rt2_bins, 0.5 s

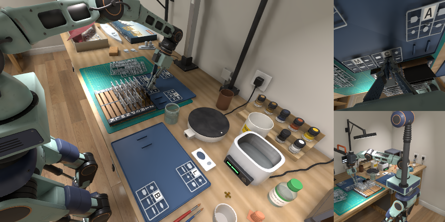R 556 192 822, -45 0 -89, 0 -100 0, 3. Base. Camera 208 -489 1338, 42 60 -68, 85 -52 6

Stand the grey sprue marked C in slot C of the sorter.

0 128 128 145 128 128 128 255 128 128 128
